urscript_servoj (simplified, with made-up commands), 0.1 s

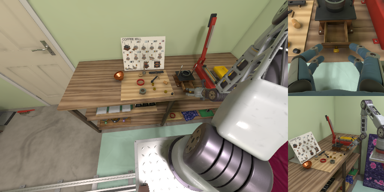R joints 43 52 132 -41 -46 87, 638 -258 64, 69 0 -72, 0 -100 0, 68, tips 19 -42 147, 18 42 147, -18 42 147, -18 -42 146. Torso joints 550. Base. Head -6 54. Camera 194 183 672, 58 -6 -81, -10 -99 0
servoj([0.7571, 0.9010, 2.2968, -0.7220, -0.8015, 1.5191])
rq_move(117)
set_thumb([0.019, -0.042, 0.147])
set_index([0.018, 0.042, 0.147])
set_middle([-0.018, 0.042, 0.147])
set_ring([-0.018, -0.042, 0.146])
set_torso([0.550])
set_base([0.000, 0.000, 0.0000])
set_head([-0.1006, 0.9488])

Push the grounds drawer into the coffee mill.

servoj([0.7408, 0.9842, 2.2413, -0.6942, -0.8384, 1.4969])
rq_move(135)
set_thumb([0.019, -0.037, 0.147])
set_index([0.018, 0.035, 0.147])
set_middle([-0.018, 0.035, 0.147])
set_ring([-0.018, -0.036, 0.146])
set_base([0.000, 0.000, 0.0005])
set_head([-0.1016, 0.9483])
